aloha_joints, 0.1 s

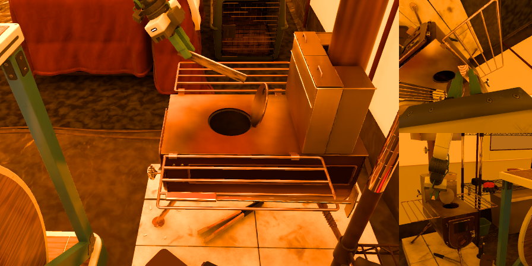R joints 50 52 112 68 -23 -10, 564 -550 658, -3 -53 -84, 94 -31 16, 15. Camera -266 -616 1087, 76 4 -65, 3 -100 -2
[0.874, 0.915, 1.952, 1.185, -0.404, -0.179, 0.14]

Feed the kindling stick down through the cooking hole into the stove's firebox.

[0.992, 0.818, 2.029, 0.916, -0.200, -0.037, 0.00]
